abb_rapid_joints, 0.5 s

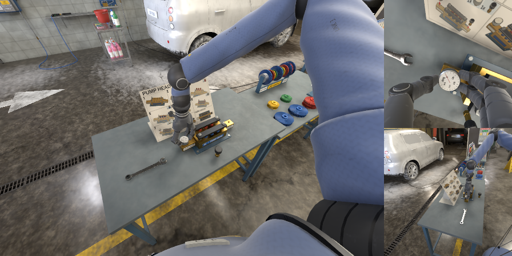R joints 113 27 -127 122 -58 5 -126, 627 -111 83, 0 0 -100, 57 -82 0, 40, tips 0 -31 176, 15 32 178, -15 31 178. Torso joints 719. Base. Head -15 46. Camera 135 -26 695, 67 -18 -72, -26 -97 0
MoveAbsJ [113.1,27.5,-126.7,121.6,-58.2,4.6,-125.8], vmax, fine, tool0;
g_MoveTo 39.8;
Set_thumb [0.0,-30.6,176.3];
Set_index [15.2,32.1,177.7];
Set_middle [-15.2,31.4,177.7];
Set_torso [718.8];
Set_base [0.0,0.0,0.0];
Set_head [-14.9,46.1];

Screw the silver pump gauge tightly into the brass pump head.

MoveAbsJ [110.1,29.2,-122.7,121.0,-62.0,3.8,-72.0], vmax, fine, tool0;
g_MoveTo 24.7;
Set_thumb [0.0,-9.0,168.6];
Set_index [15.2,14.5,172.9];
Set_middle [-15.2,13.4,172.7];
Set_torso [720.2];
